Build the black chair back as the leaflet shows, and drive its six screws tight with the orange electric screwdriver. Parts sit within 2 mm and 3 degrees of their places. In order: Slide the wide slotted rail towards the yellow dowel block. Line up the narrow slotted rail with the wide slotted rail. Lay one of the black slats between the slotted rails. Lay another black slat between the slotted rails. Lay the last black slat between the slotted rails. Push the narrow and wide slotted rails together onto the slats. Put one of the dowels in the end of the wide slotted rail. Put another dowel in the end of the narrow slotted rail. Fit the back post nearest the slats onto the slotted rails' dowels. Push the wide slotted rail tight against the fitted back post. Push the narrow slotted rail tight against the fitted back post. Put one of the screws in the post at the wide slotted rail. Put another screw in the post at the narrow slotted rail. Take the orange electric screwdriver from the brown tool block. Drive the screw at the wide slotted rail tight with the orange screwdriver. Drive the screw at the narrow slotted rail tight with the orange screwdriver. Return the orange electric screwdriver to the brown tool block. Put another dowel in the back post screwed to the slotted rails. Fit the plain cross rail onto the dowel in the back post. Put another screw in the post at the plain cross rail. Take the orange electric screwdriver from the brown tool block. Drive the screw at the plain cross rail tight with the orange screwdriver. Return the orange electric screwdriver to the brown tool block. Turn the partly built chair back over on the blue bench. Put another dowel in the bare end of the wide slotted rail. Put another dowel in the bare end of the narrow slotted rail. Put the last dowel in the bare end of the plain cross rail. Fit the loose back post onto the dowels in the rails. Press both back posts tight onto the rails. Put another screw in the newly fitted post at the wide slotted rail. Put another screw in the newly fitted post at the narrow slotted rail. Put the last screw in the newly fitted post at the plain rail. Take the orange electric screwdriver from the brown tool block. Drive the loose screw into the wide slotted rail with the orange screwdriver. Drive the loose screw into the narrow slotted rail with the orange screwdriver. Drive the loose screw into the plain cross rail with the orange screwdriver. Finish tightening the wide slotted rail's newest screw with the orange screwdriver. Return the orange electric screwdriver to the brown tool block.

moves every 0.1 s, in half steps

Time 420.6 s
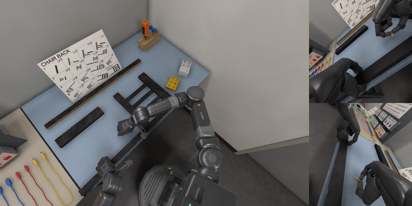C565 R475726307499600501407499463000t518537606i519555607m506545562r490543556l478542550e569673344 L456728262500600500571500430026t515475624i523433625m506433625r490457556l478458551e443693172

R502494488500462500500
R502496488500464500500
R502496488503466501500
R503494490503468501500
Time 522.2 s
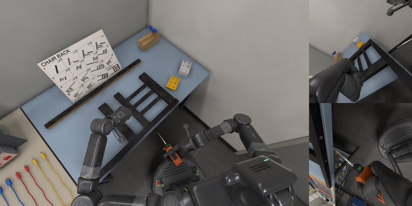C565 R535721276411498455495600504000t515540619i517557621m504545620r488554621l473559609e649706319 L480703323500598518433513427000t521456580i518453624m506457575r490460566l478461560e450676224

R558458576475524514500e605474488 L594458499500492526500
R558458576475524514500e601472484 L592460500499492524500
R558458576477524511500i496487496m501499500e593470480 L578468501497494520500
R556456577477524511500e587466476 L556476501500496515500
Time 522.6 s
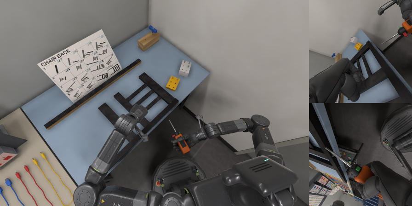C565 R547711293405483473485598488000t516540619i523557622m505545620r488554621l475562609e671700315 L497695323483597517436502423000t521456580i518453624m506457575r490460566l478461560e451675234

R556458575477524513500l495495499e581466472 L532486498499498509500
R555458573477524513500i499482494m500498499 L512492497
R557456574477524511500t503530484i500481493l499497500
R556456577477524513500
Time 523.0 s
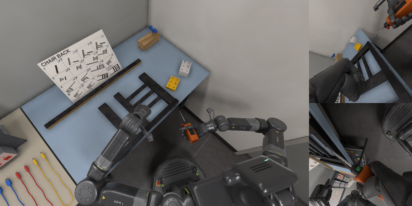C565 R559702310405471494473593475000t516540619i523557623m505545621r488554621l473562609e687694309 L499694323480597516436500423000t521456580i518453624m506457575r490460566l478461560e451675238

R556456575477524513500
R556456575475524514500i497484494l498495499
R555456573475524512500
R554456576477524511500
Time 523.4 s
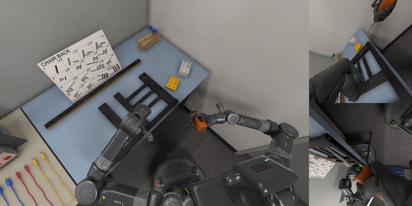C565 R571693327409463517459585466000t516540619i523557622m505545621r488554621l473561609e697690300 L499694323480597516436500423000t521456580i518453624m506457575r490460566l478461560e451675238

R553454574477524513500
R551456570477524513500
R543462560480520510500
R532472543486514508500
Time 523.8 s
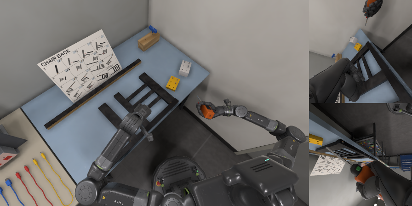C565 R581685342416459536447575461000t516540619i523557622m505545621r488554621l473561609e702688295 L499694323480597516436500423000t521456580i518453624m506457575r490460566l478461560e451675238

R518482523493508505500
R507492508
hold
hold
R499498498497500499500
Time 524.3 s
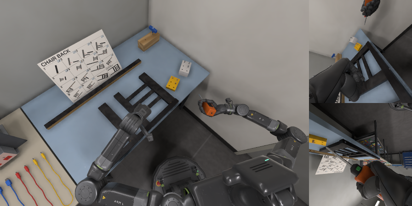C565 R583684344418458539444574461000t516540619i523557622m505545621r488554621l473561609e703687294 L499694323480597516436500423000t521456580i518453624m506457575r490460566l478461560e451675238

hold
R501496497t501530484i497485495l498496500
L499496496
hold
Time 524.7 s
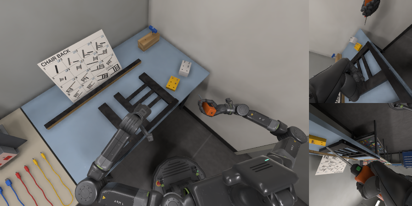C565 R583684344418459539445573460000t516540619i522558622m505545621r488554621l473562609e703687295 L499694323480597516436500423000t521456580i518453624m506457575r490460566l478461560e451675237

Ri498483494l499495499
hold
hold
B501500501
B506500506
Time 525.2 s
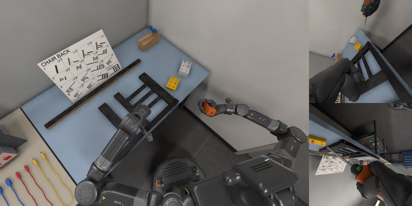C565 R583684344418459539445573460000t516540619i522558623m505545621r488554621l473561609e703687295 L499694322480597516436500423000t521456580i518453624m506457575r490460566l478461560e451675237

B516499516
B527499527
B537500536
B547500545
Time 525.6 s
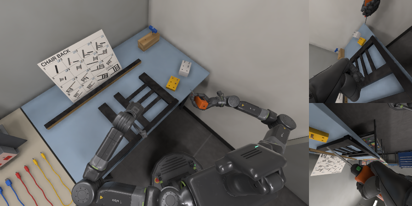C565 R569684355415459532448573456000t516540619i522558623m505545621r488554621l473561609e694687313 L487694326479597515443500418000t521456580i518453624m506457575r490460566l478461560e448675238

B553500552
L498500501 B558500558
B562501562
B563501562
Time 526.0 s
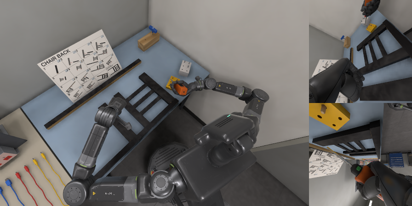C565 R543684372411459519456573448000t516540619i522558623m505545621r488554621l473561609e671687352 L466694331477597511456500410000t521456580i518453624m506457575r490460566l478461560e440675237

B564501562
B560501559
B556501556
Rt500530484m500498498l500497500 B549500549
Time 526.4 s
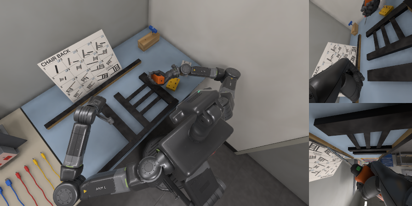C565 R505684388409459501467573441000t516540619i522558623m505545621r488554621l473561609e638687390 L438694333475597506475500403000t521456580i518453624m506457575r490460566l478461560e432675235

B541499541
B531499531
B521500521
B510500510
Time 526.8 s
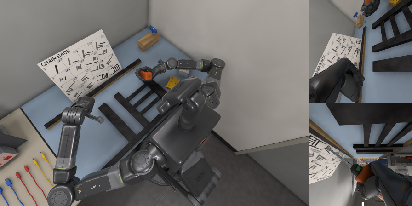C565 R488684392409459493472573438000t515540619i522558623m504545620r488554621l473562610e618687407 L426694331475597504483500401000t521456580i518453624m506457575r490460566l478461560e428675233

hold
hold
hold
hold
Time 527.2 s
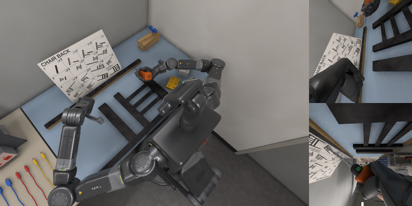C565 R489684391409459493472573438000t515540619i522558623m504545620r488554621l473562610e617687408 L427694331475597504483500401000t521456580i518453624m506457575r490460566l478461560e428675233

hold
Rt501529485m500499500l501495499
hold
hold
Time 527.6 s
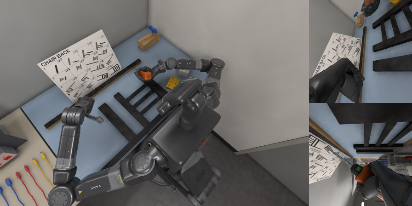C565 R488684392409459493472573438000t515540619i522558623m504546620r488554621l473562609e617687408 L426694331475597504483500401000t521456580i518453624m506457575r490460566l478461560e427675234

hold
hold
R503494523493506498500
R506490547487512499500
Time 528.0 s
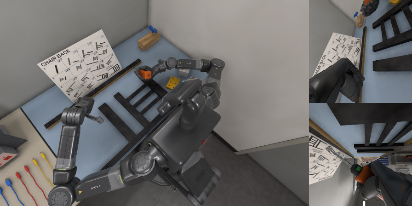C565 R488684393409459495471572437000t515540619i522558623m504546621r488554621l473562609e617687408 L426694331475597504483500401000t521456580i518453624m506457575r490460566l478461560e427675234

R507486572480518499500l500497499
R508486585476522499500
R508484591473526498500
R508484591471526498500
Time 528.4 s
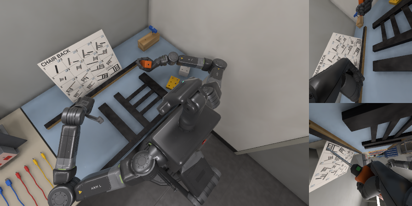C565 R490682411409461516461561431000t515540619i522558623m504546621r488554621l473561609e620686407 L426694331475597504483500401000t521456580i518453624m506457575r490460566l478461560e427675234

R508482591473524498500
R506484592473524498500
R507482594474526500500t501529485l499498500
R506482592474526500500
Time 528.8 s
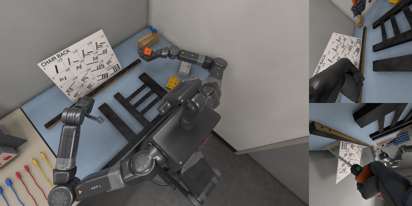C565 R492678435415467541447546429000t515540619i522558623m504546621r488554621l473562609e620685408 L426694331475597504483500401000t521456580i518453624m506457575r490460566l478461560e427675234

R508482591473524498500
R507482594471524498500
R506482592473526498500
R506482592473526498500
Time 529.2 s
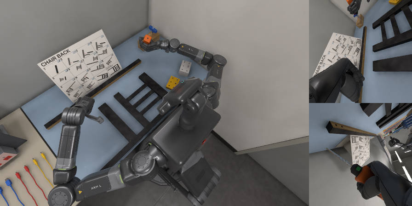C565 R494676455424478561435532431000t515540619i522558623m504546621r488554621l473562609e617681410 L426694331475597504483500401000t521456580i518453624m506457575r490460566l478461560e427675234

R506480592473526498500
R505482593471524498500
R505480593473524498500
R506482592473524498500
